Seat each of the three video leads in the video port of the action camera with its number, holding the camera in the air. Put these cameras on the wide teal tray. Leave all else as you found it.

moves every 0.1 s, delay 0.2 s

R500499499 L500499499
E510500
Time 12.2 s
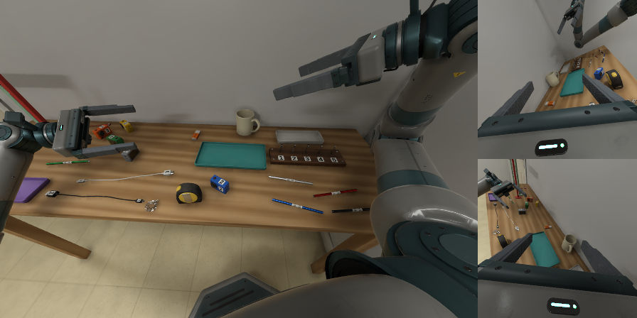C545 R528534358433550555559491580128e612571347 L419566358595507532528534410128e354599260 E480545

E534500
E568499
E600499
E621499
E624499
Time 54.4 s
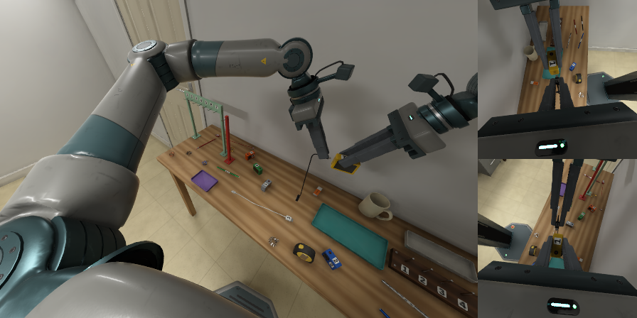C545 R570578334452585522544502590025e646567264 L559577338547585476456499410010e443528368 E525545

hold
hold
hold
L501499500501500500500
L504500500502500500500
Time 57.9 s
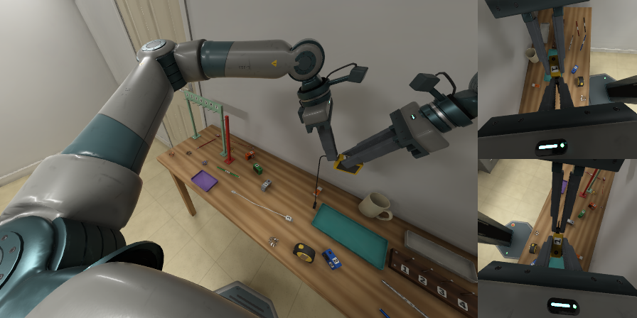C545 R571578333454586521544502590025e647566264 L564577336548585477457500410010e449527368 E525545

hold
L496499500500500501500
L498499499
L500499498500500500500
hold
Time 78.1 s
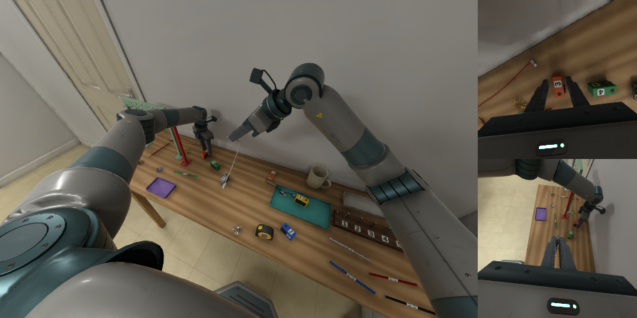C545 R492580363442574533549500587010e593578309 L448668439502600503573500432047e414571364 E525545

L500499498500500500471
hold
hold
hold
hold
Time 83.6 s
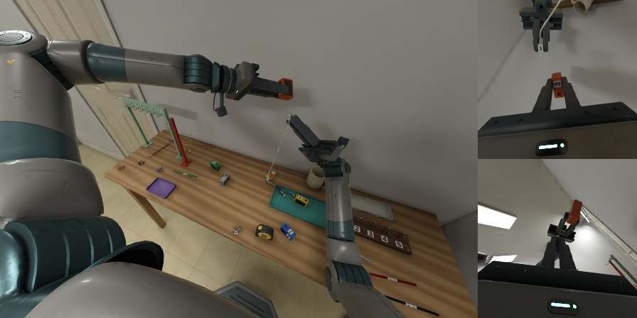C545 R538562364428434521468558575010e574638272 L535550382592529527461565565025e389522350 E525545

L504513476504505500500e501516506
L500514482e498521506
L500510488e499516505
Le500508503
hold
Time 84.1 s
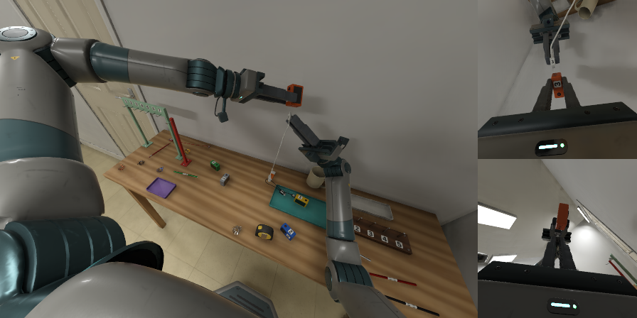C545 R537562364428434521468558575010e574638272 L538552373594528519468558575025e391520351 E525545

hold
hold
L500499498
hold
hold
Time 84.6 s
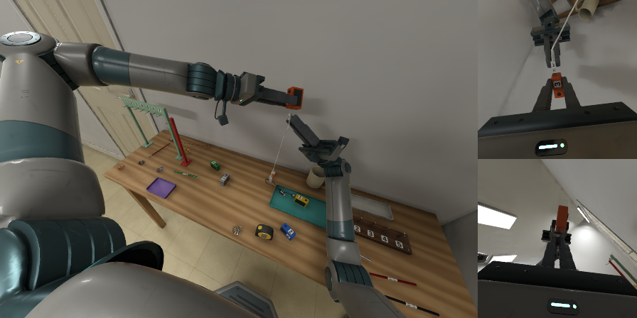C545 R538562364428434521468558575010e574638272 L538553372594528519468558575025e391522351 E525545

L500499497
hold
hold
hold
hold
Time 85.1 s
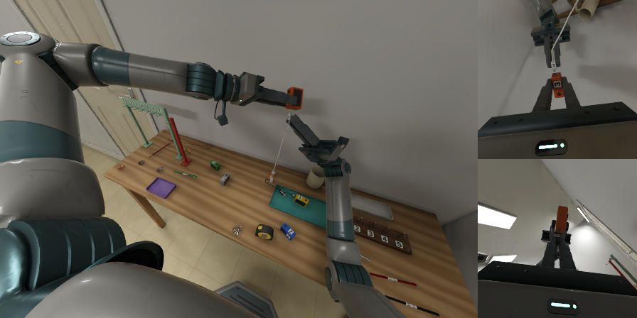C545 R538562364428434521468558575010e574638272 L538553371594528519468558575025e391522351 E525545

hold
hold
hold
hold
hold
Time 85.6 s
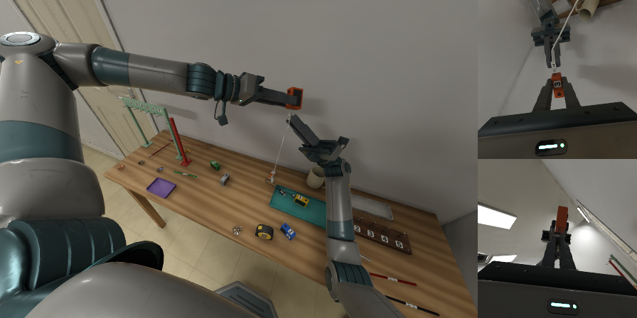C545 R538562364428434521468558575010e574638272 L538553371594528519468558575025e391522351 E525545

R502498500499500500500
R503497501
R503496502499501500500
R502495502
hold
hold
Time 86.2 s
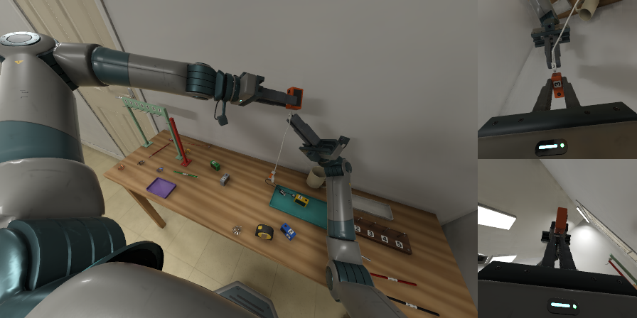C545 R538562365428434521468559574010e575637272 L538553371594528519468558575025e391522351 E525545

R501498499500500501500
hold
hold
hold
hold
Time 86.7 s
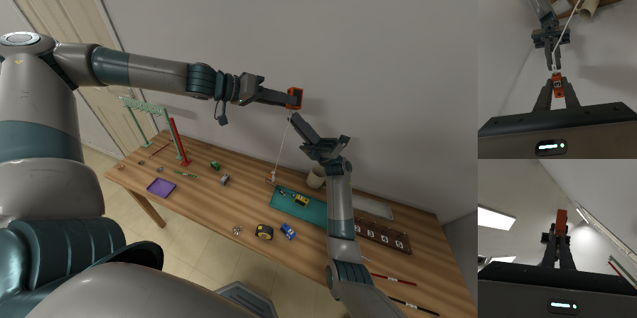C545 R538561365429434522468559574010e575637272 L538553371594528519468558575025e391522351 E525545

R501498499
R501497500500500499500
R500495501
R501495502
R501494502
R501492503
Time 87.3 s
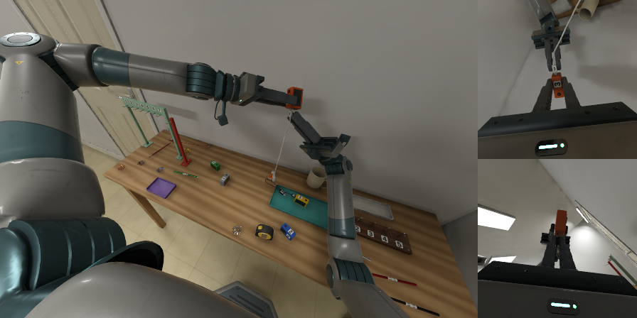C545 R538560366428434522469559574010e575637273 L538553372594528519468558575025e391523351 E525545

R501491504 L501501497500500501500
R501490505
R501490505
R501490504
R501491503
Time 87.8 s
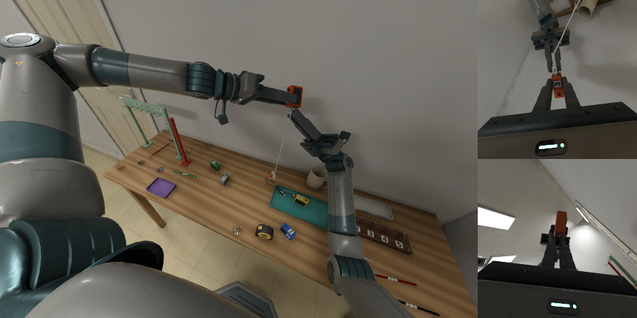C545 R538559367427435521469559574010e576635275 L538552372594527520467558575025e390523351 E525545

hold
hold
R501494501
hold
hold
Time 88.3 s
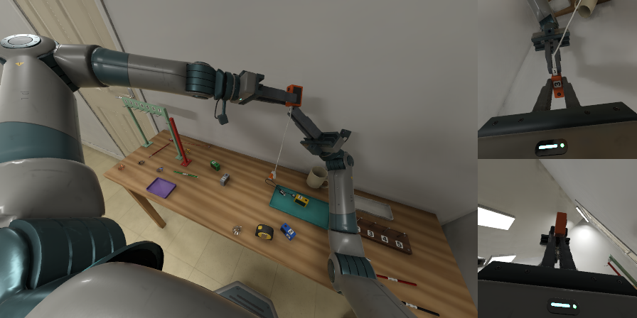C545 R538558368427435521469559574010e576634276 L538552373594527520467558575025e390523351 E525545

hold
hold
R501497498
R501500496
R501503494
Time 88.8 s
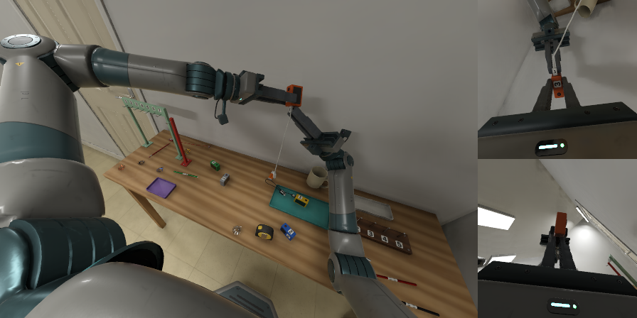C545 R538558368427435521469559574010e576634276 L538552373594527521467558575025e390523351 E525545

R500504493
R500503494
R500501496500500501500
hold
R500498499
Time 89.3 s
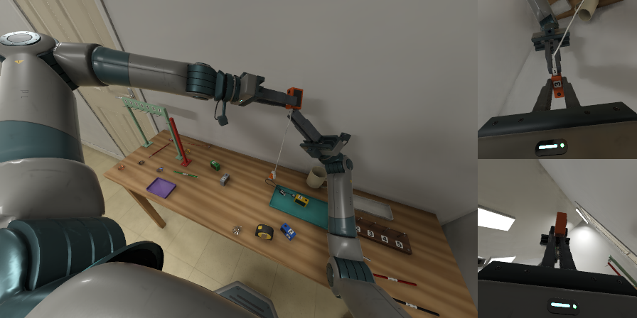C545 R539559366428434523469559574010e575636274 L538553371594529519467558575025e391522351 E525545

hold
hold
hold
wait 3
R500499497
hold
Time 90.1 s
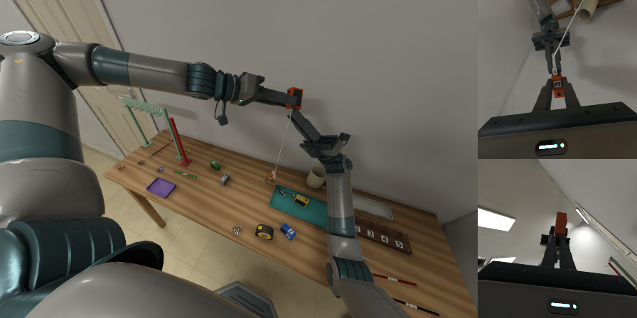C545 R538559367429434522468559574010e575636274 L538553371594529519467558575025e391522351 E525545

hold
hold
R500498498500500500511
hold
hold
R501499498
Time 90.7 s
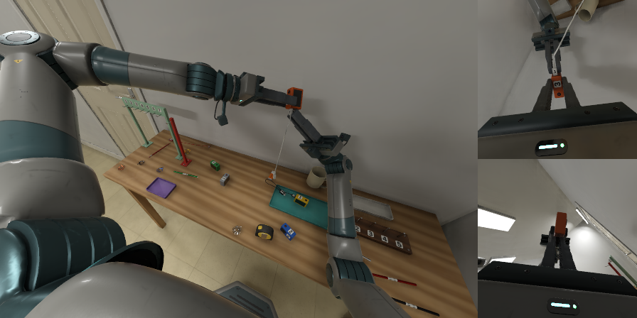C545 R538559366429434523468559574011e575636273 L538553371594529519467558575025e391522351 E525545

R503501498
R511508495
R520517492500500499500 L501497498
R527525489500501495500 L502490498497497501500
R530528487499501491500 L504481498494493503500
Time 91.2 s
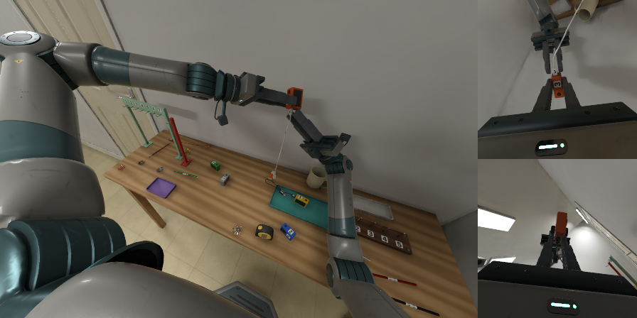C545 R539560366429434523468559574021e576636273 L538553371594529519467558575025e391522351 E525545

R530528486499502485500 L505477497490488506500
R527527485498503481500e544493484 L506480496487485508500
R525525484498504477500e548490483 L506492495485483509500
R524524484497504476500 L507505495484483509500
R524524484497504475500 L508517494484482509500
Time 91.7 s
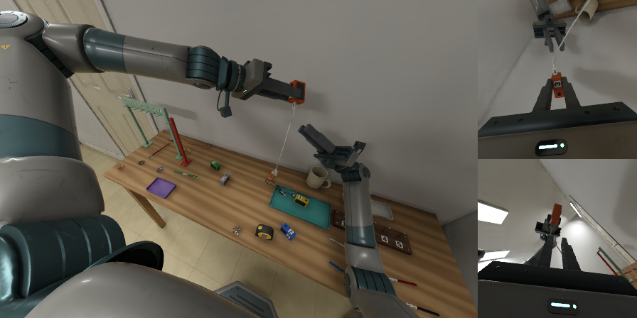C545 R550571362421445525479564574021e588637266 L539548371590535526457563565025e394513350 E525545

R524524483497504476500 L510526492484482510500
R525524481497504476500 L511532490484482510500
R525522480497504476500 L512534488484482510500e548485511
R525521479498504475500 L511534487485482509500e549485509
R525521479498504475500 L511535487485482509500
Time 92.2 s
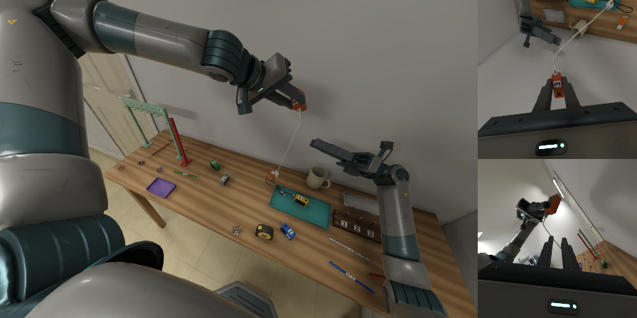C545 R559581356409475532506570571021e607632257 L542554369576554536435567536025e407504353 E525545

R526521479497504475500 L510535487484482509500
R526522480497504476500 L510535487484483509500
R527521480497504476500 L509535486484483509500
R527521480497504476500 L509535485484482510500e551495504
R527520479497504475500 L508535484484482510500e551497503
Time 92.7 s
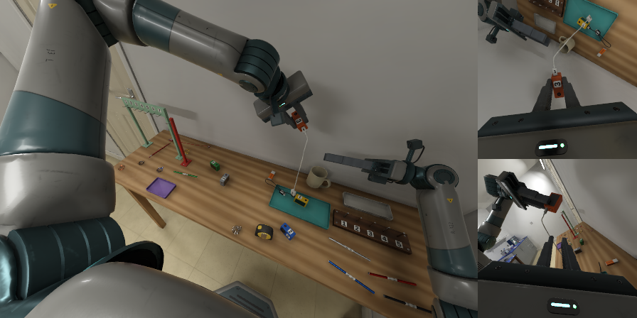C545 R570590348408508538534566568021e624623247 L547569365558571539422562503025e427499356 E525545

R527520479497504475500 L508535484484482510500e549500502
R528520479497504476500 L508535484484482509500e546506503
R528520479497504476500 L507535483484482509500e544510503
R529520480497504476500 L507534483484483509500e544513503
R529519479497504475500 L507534483485483509500
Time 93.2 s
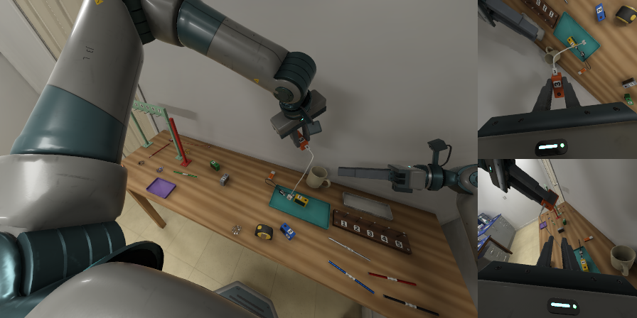C545 R581599340418540542558552562021e637613238 L550584359538586533418548470025e446498358 E525545

R529519479497504475500 L508534482485483509500
R529519479497504475500 L507534481484482509500
R529518479497504476500 L507533481484482508500
R529518479497504476500 L507532481484482508500
R530518479497504476500 L507530481484483508500
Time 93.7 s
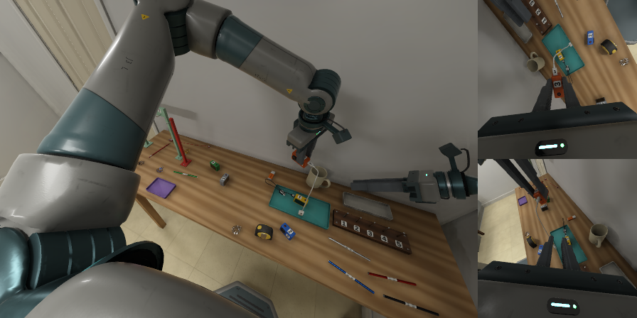C545 R593607332439566544576532557021e645604229 L554598353519596520424527441025e463504359 E525545

R529517479497504476500 L508528481485484509500
R526514482497503479500 L511529482489487507500
R520510485498503484500 L515532482493492504500
R512505490499502490500 L516538484e531525497
R505502495 L516543486499498500500
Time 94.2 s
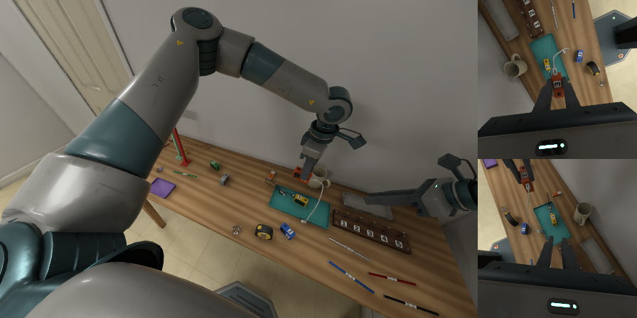C545 R605615324467583544585507552021e650596222 L558611345505600501438504421025e475515360 E525545

R501500498 L511549490
L505555495
L495558503
L484559511
L473557520
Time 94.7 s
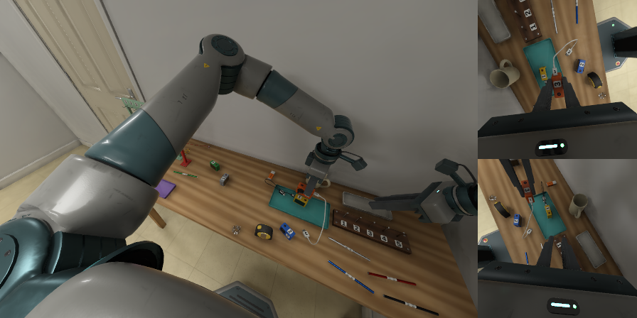C545 R608616322475586544587500550021e650595220 L563629341503600498441500419025e486526360 E525545

L465555525e479534513
L465553524e480532511
L470550520
L480543513500500500500
L488534507
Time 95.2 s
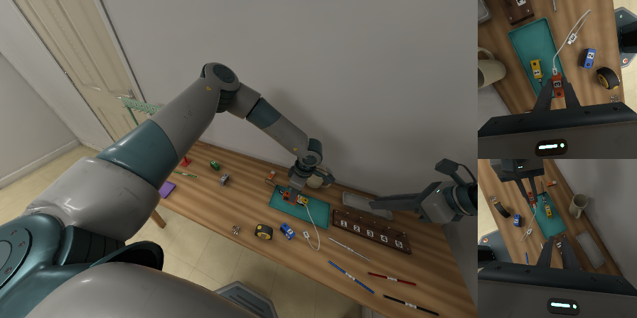C545 R608616322475586544587500550021e651594220 L554653348503600498441501419025e481541364 E525545

L494525503
L497516501500500500511
L498508500
hold
hold
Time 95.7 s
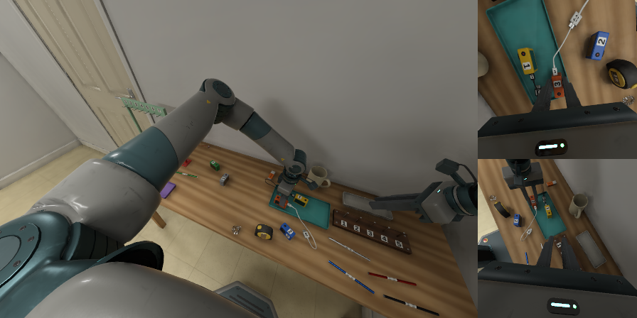C545 R608616322475586544587500550021e651594220 L549667351503600498441500419037e478550365 E525545

L499500499
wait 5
R498499500 L498499500
R497499501 L497499501
hold
hold
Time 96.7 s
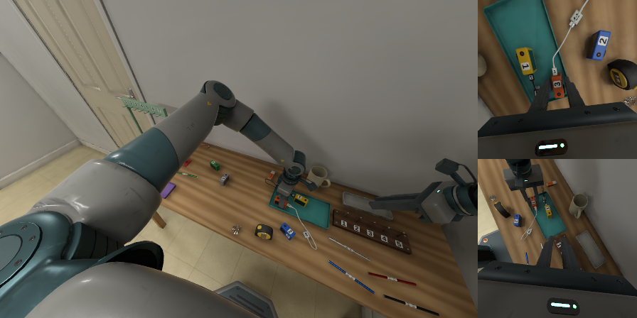C545 R608616322475586544587500550021e651594220 L549668351503600498441500419036e479551365 E525545

hold
hold
L499486499
L499471499
L499453500
L499443500e493462500
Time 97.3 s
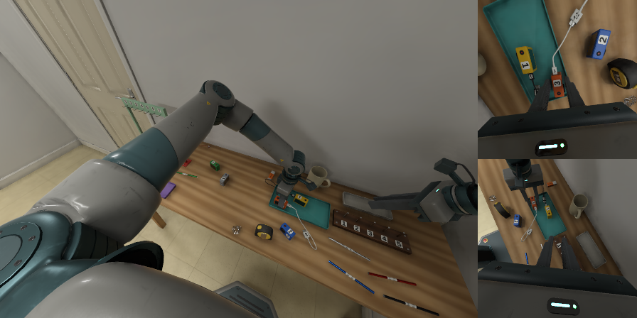C545 R608616322475586544587500550021e650595221 L549667351503600498441500419036e478550365 E525545

L499445499
L499455499
L498472499
L498485499
hold
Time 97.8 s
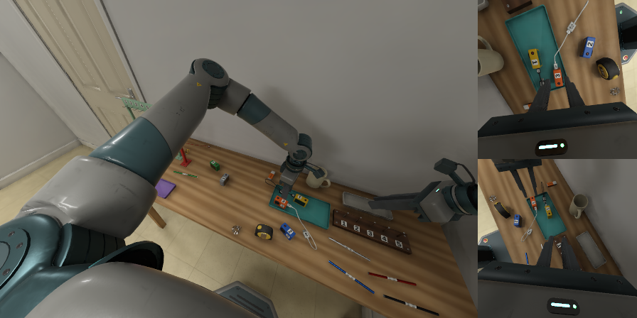C545 R608616322475586544587500550021e651595221 L549648352503600498441501419036e475537366 E525545

L499498499
hold
hold
B500502503
B500507510
B501514520
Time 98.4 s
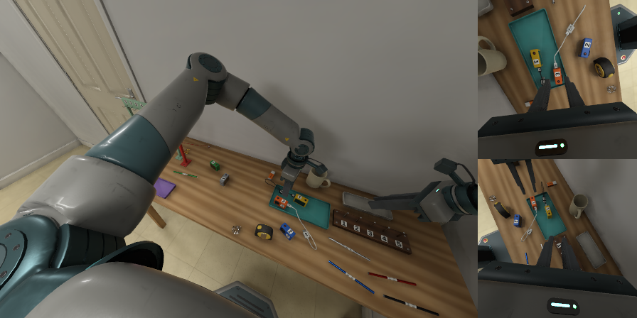C545 R608616322475586544587500550021e650595221 L549645351503600498441500419036e474535366 E525545

L496499501 B501521531
B501529542
B501535552
B501541560
B501545567
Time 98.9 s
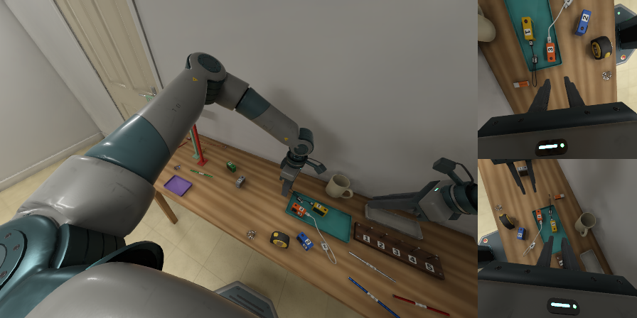C545 R607616323474586544586500550021e651595218 L548645352503600498441500419036e477535365 E525545

B500549572
B500551576
B500553579
R498498499500500499500 B500554581
B500554580
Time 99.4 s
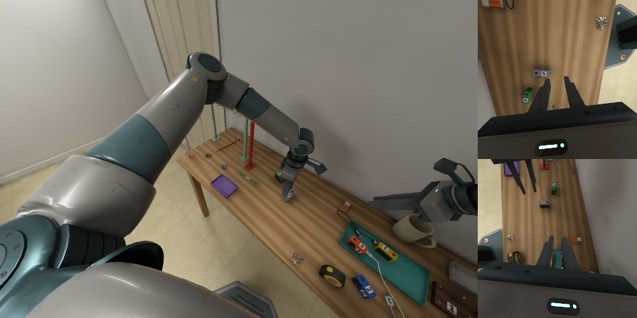C545 R608616322475586543586500550021e652595215 L549645351503600498441500419036e480534364 E525545

B500553578
B500550574
B500546568
B500541562
B500536554
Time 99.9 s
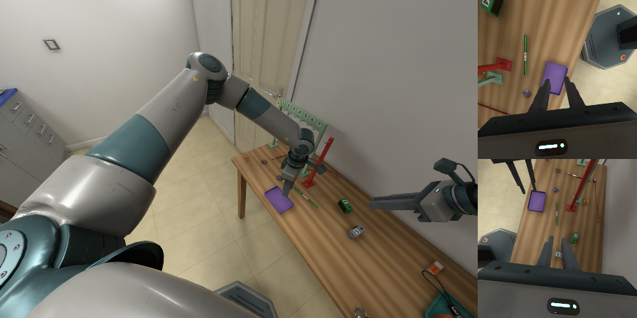C545 R608616322475587543586500550021e653594215 L549645351503600498441500419036e480534364 E525545

R500499498 B501530545
B501523535
B501516524
B501509513
hold
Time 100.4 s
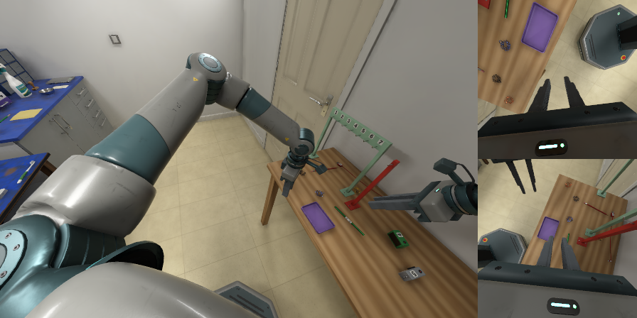C545 R608616322476587543587499550021e652595218 L549645351504600498441500419036e477534365 E525545

hold
hold
hold
hold
hold
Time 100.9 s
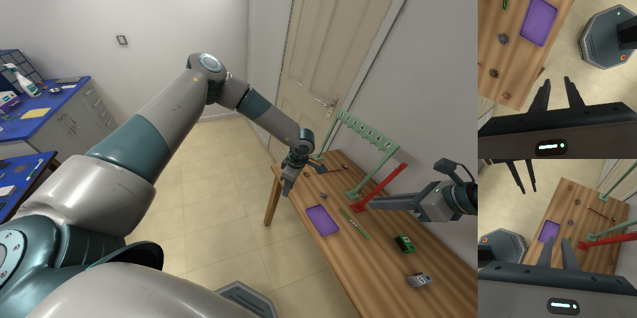C545 R608616322475587543586500550021e650595221 L549644351503600498441500419036e473535366 E525545

R506502500499496497500
R516507499498492494500
R528512500497487490500
R535515501496484487500
R539517501495482485500
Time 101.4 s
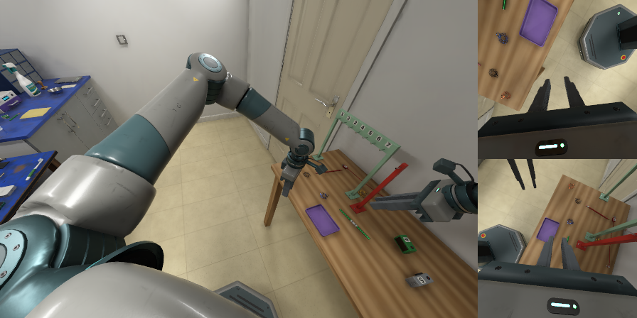C545 R611618322476588541584497555021e651594221 L549644351503600498441500419036e474535366 E525545

R540517501495481485500
R541518501495481485500
R542517501495481484500 L499499499
R542518501495481484500
R542517502495480484500
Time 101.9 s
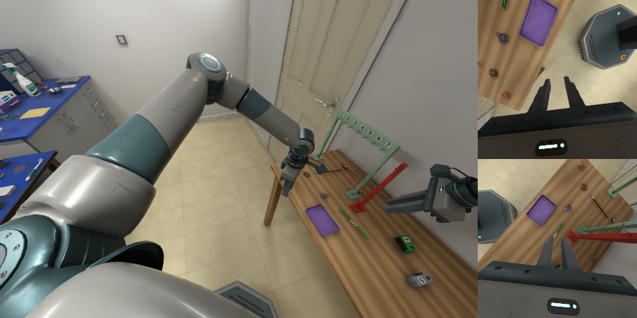C545 R627625323485594530565487575021e652591224 L549645351503600498441500419036e474534366 E525545

R542517502495480484500
R543517502496480484500
R542517502496481484500
R543516502496481484500
R543516502495481484500
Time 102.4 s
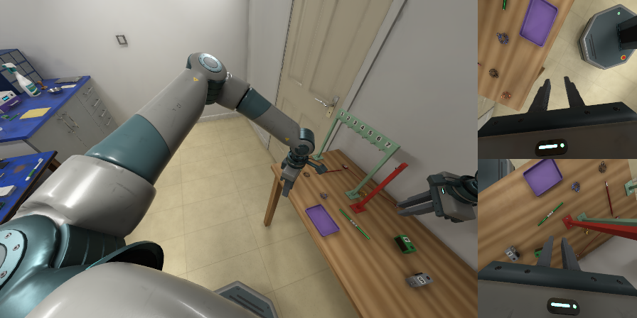C545 R645633324498598521538481590021e653588227 L549645351503600498441500419036e474534365 E525545

R543516503495480484500
R543516503495480484500
R543516503495480484500
R543516503495481484500
R542515504496481484500
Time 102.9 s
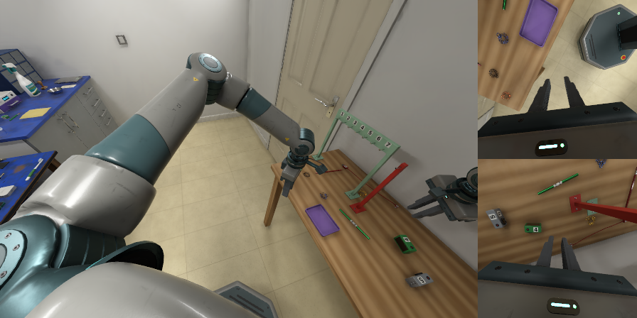C545 R663640325514598517508482598021e653586229 L549645351503600498441500419036e474534365 E525545

R542516505496481484500
R541517507496480484500
R539519510495480484500
R535521515495481485500
R530525522496484487500
